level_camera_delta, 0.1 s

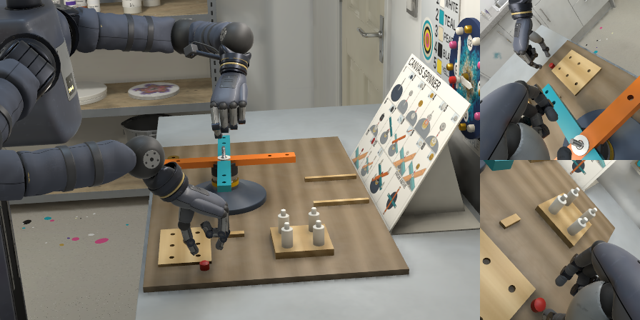R -89 659 1310, 0 100 0, 94 0 33, 19, tips 15 23 124, 15 70 125, 6 44 75, -10 40 67, -22 39 59. L -62 562 1629, -3 100 -3, 18 4 98, 20, tips 17 -22 106, 17 -72 108, 6 -44 74, -10 -41 65, -22 -40 59. Base. Camera 1569, -2 35 94, 100 4 0

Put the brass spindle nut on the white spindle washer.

R500500500t500499500i500500500m499500500r500500500l500500500 L500500500500500500513t501510513i501486515m499495523r500500500l500501501 B500500500
